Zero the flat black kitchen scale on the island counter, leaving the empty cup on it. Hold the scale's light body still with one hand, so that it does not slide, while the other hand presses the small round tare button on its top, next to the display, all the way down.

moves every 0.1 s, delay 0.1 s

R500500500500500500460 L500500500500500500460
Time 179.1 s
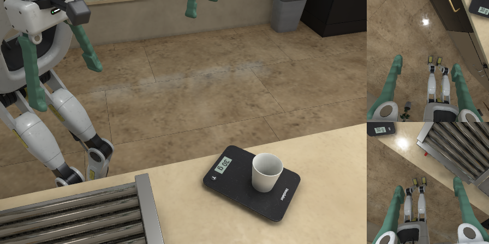C542 R446582366500600500450500413124e374503355 L512590475500600500450500413124e489506544

R506506500501500500460e503500501 L502505494499500500460
R516514501502500499460e510504500 L505513484498500501460
R527523502502500498460e518512497 L509521474497500501500
R535531502503499497460e523519494 L512528466495500501460
R538534503504499496460e525522493 L512531462494500501460
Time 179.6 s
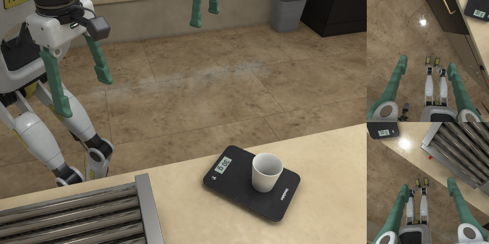C542 R456592367502600504451504413082e382508355 L515598465498600496450495413088e494512537

R538534504503500495460e525523494 L512531462494500501460
R537534505503500495460e524524495 L511530462494500500460
R537534504504500495460e523525495 L511531462493499500460
R537534503503500494461e522528494 L511531462493499500460
R538535504503501494500 L511532462493499500460
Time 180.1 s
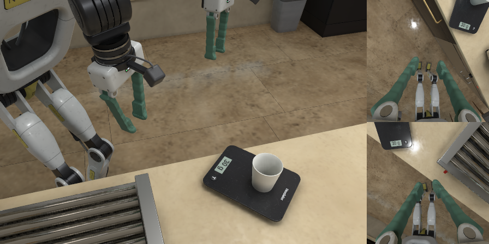C542 R477611370510599510452514414010e396521353 L522616444497599485451486414032e500525524

R537536504503501494500 L511532462492499500468
R537535505503501493500 L511531462492499500500
R537535506503501493500 L510531462492499499500
R537535505503501493500 L510532461492499499500
R537535505503501493500 L510533462492499499500
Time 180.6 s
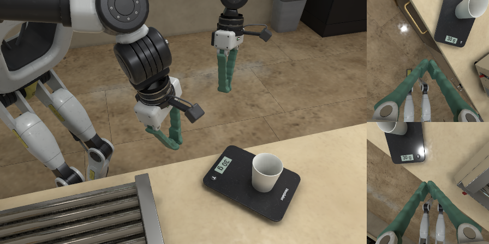C542 R497631373519597516452524416000e409538354 L528633423497596473452475416000e503541512

R537536505503501492500e516528505 L510533463492499499500
R535534505502501492500e515528505 L509531464492498498500
R532531505502501493500e513535505 L509528466492498498500
R527526504502501493500e511533502 L507523472492499498500
R521522503501501495500 L505519479494499499500
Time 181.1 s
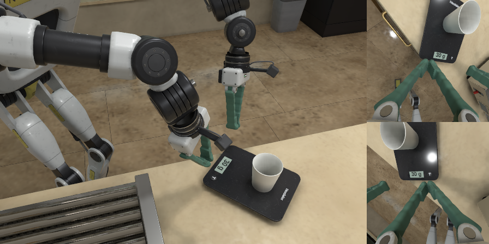C542 R515649376531593521454533418000e418556358 L533650404499592460453465419000e502557501

R513512501500501496500 L504511486496499499500
R505504501
hold
hold
L500502499
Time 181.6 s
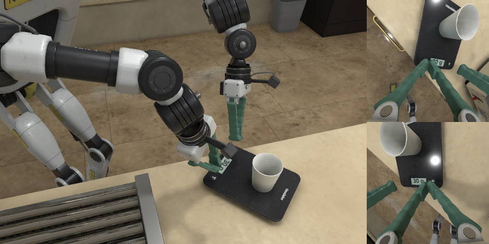C542 R518652377534592520454535418000e419559359 L534653401501590457454462420000e502561500

R503504500 L501510495
R505508501 L500517492
R505510502 L500520491
R504509500 L501519492
R503509501 L500516495e495517494
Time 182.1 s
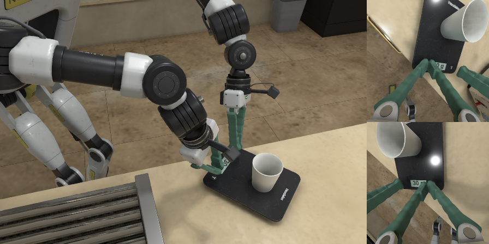C542 R520656377534592520454535418000e421562361 L535661397500590457454462420000e499567494

R503509501 L500511498e498514497
R502509501 L501507500
R501510500 L500506501
R501510499 L500506500
R501510499
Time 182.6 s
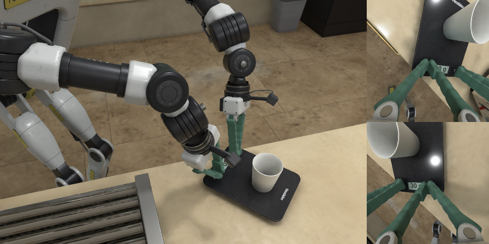C542 R521662377534592520454535418000e423566363 L535664397501590457454462420000e499571493

R501509500
R501507500
R501506500
R501506500
hold
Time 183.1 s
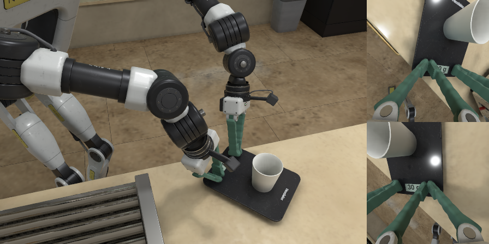C542 R521664377534592520454535418000e423568363 L535664397501590457454462420000e499571493

hold
R501498500
R500489499
R498478497
R495472495
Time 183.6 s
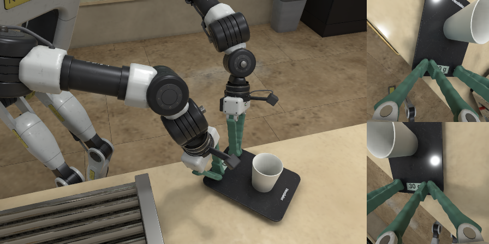C542 R520659377534592520454535418000e422564361 L535664397501590457454462420000e499571493

R491471492e489477489
R489471491
R488472490
R488474490
R488478490
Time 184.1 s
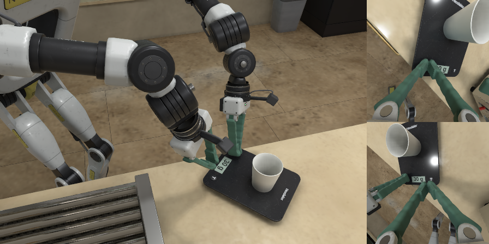C542 R514641372535592520454535418000e415553354 L535664397501590457454462420000e499571493

R489480491
R490484492
R492487493 L500504501
R494490494 L500494500
R496492496501500500540e495491498 L499481502500500500540
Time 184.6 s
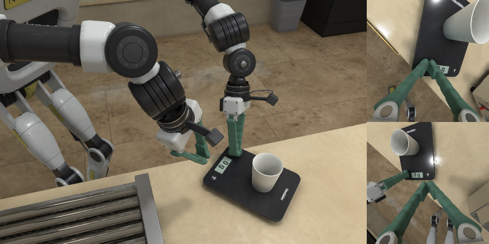C542 R509634368534592520454535418000e409548350 L535663397501590457454462420000e499571493

R497495498500500500540e498493500 L498465507500500500540e508476514
R499497500500500500540 L495456515500500500540e514471524
R497504501500500501540 L490460523501500501540e514471531
R502495499500500500540 L494454523500500500540
R499502500500500501540 L492467524501500501540
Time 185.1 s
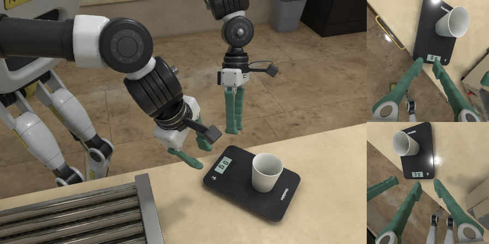C542 R508632367534592521454535418053e408546350 L531639407502590457454463420047e505555507

R500501500500500500540 L493474520500500501540
R500501500500500500540 L494483514500501501540
R500501500500500500540 L496490508500501501540
R500501500500500500535 L499496504501500500540
L500499501501500500527
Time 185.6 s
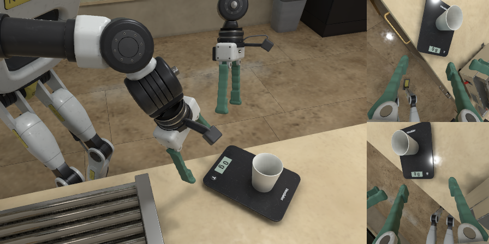C542 R508633368534592521454535418118e408546350 L529632412501590457454462420112e507550516

hold
hold
hold
hold
hold
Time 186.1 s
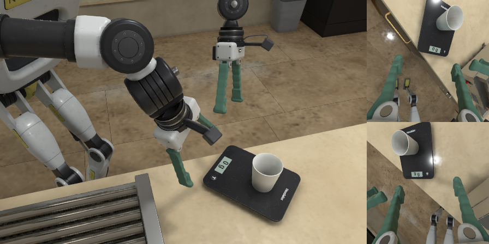C542 R508633368534592521454535418124e408546350 L529632412501590457454463419124e507550515

hold
hold
hold
hold
hold
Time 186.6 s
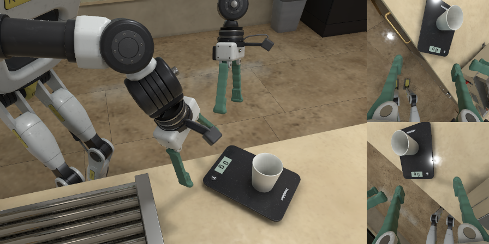C542 R508633368534592521454535418124e408546350 L529632412501590457454463419124e507550515

hold
hold
hold
hold
hold
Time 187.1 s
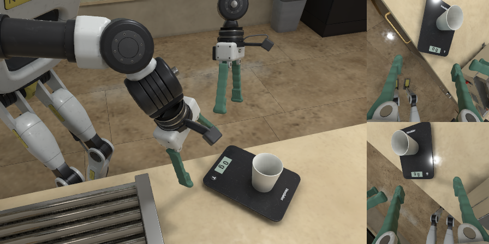C542 R508633368534592521454535418124e408546350 L529632412501590457454463419124e507550515

done
